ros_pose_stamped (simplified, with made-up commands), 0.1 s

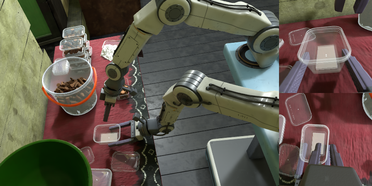R 856 -127 110, 36 16 -92, -3 -98 -19, 18. L 848 -82 17, 96 -1 -29, -2 -100 -1, 70. Camera 660 440 936, 5 -63 -78, -99 5 -10
right_pose: {position: {x: 0.8555, y: -0.1269, z: 0.1097}, orientation: {x: -0.979, y: 0.032, z: -0.179, w: 0.090}}
right_gripper: {position: 0.0180}
left_pose: {position: {x: 0.8482, y: -0.0824, z: 0.0173}, orientation: {x: 0.804, y: -0.011, z: 0.594, w: 0.001}}
left_gripper: {position: 0.0698}

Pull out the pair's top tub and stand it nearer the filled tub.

right_pose: {position: {x: 0.8557, y: -0.1259, z: 0.0987}, orientation: {x: -0.983, y: 0.024, z: -0.175, w: 0.046}}
left_pose: {position: {x: 0.8483, y: -0.0824, z: 0.0171}, orientation: {x: 0.805, y: -0.012, z: 0.593, w: 0.001}}
left_gripper: {position: 0.0651}
